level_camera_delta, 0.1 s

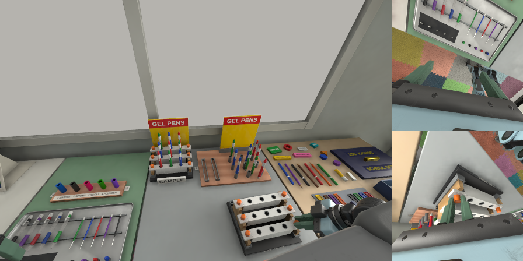R 364 576 237, -41 87 28, -57 0 -82, 15. L -447 410 87, -1 100 1, 96 1 27, 110. Base. Head -16 36. Camera 647, 0 59 81, 100 0 0

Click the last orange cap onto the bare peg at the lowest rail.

R500499500500500500515 L500500500 B500500500 E500500
